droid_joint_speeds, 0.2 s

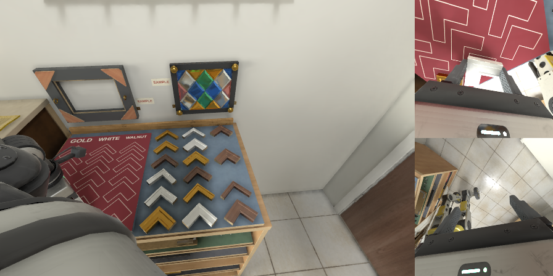R joints 29 110 -7 125 -62 98 -150, 273 -374 360, 0 0 -100, 0 -100 0, 110. L joints 55 128 -110 127 77 -39 -3, 89 482 77, 0 0 -100, -8 -100 0, 71. Torso joints 426. Base. Head 35 43. Camera 108 48 545, 60 42 -68, 57 -82 0

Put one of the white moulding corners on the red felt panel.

[0.02, 0.00, -0.03, 0.01, -0.01, 0.00, 0.00, 0.00, 0.13, -0.04, -0.22, -0.13, -0.06, 0.07, -0.07, 0.44, 0.003, 0.000, 0.000, 0.00, 0.00, 0.00]
